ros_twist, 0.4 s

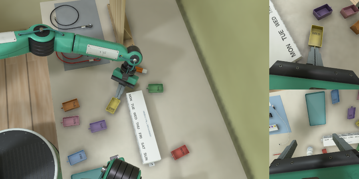R 602 -273 1069, 0 0 -100, 0 100 0, 110. L 708 103 822, -44 -47 -76, -73 68 0, 1. Camera 576 -305 1874, 19 36 -91, 95 -30 8

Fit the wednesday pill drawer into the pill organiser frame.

right_twist: {linear: {x: 0.000, y: 0.000, z: 0.000}, angular: {x: 0.00, y: 0.00, z: 0.00}}
right_gripper: {position: 0.110}
left_twist: {linear: {x: -0.035, y: -0.026, z: 0.059}, angular: {x: 0.01, y: -0.02, z: 0.93}}
left_gripper: {position: 0.000}
